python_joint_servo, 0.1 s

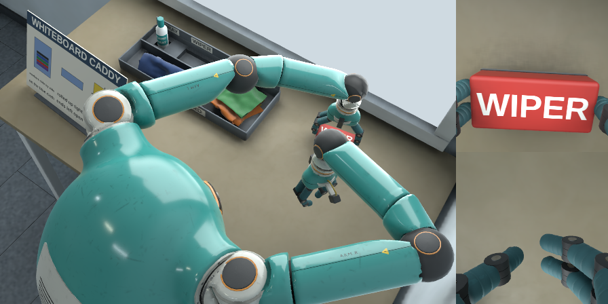R joints 116 62 -88 121 97 -78 -82, 416 -115 139, 0 -1 -100, -97 26 -1, 15, tips 0 -16 145, 12 15 146, -12 15 147. L joints 113 18 -97 37 -77 75 -19, 651 14 56, 7 4 -100, 49 -87 0, 106, tips 0 63 146, 12 -59 147, -12 -60 147. Torso joints 411. Base. Camera -132 -414 1264, 34 40 -85, 79 -62 3
right.servo_j([2.031, 1.080, -1.531, 2.107, 1.694, -1.359, -1.436])
right.gripper.move(0.015)
right.move_thumb(0.000, -0.016, 0.145)
right.move_index(0.012, 0.015, 0.146)
right.move_middle(-0.012, 0.015, 0.147)
left.servo_j([1.973, 0.310, -1.688, 0.638, -1.335, 1.303, -0.328])
left.gripper.move(0.106)
left.move_thumb(0.000, 0.063, 0.146)
left.move_index(0.012, -0.059, 0.147)
left.move_middle(-0.012, -0.060, 0.147)
torso.move(0.411)
base.move(0.000, 0.000, 0.000)

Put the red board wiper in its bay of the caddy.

right.move_thumb(0.000, -0.017, 0.145)
right.move_index(0.012, 0.016, 0.147)
right.move_middle(-0.012, 0.016, 0.147)
left.servo_j([2.013, 0.379, -1.682, 0.749, -1.331, 1.323, -0.283])
left.gripper.move(0.091)
left.move_thumb(0.000, 0.047, 0.148)
left.move_index(0.012, -0.047, 0.148)
left.move_middle(-0.012, -0.046, 0.148)
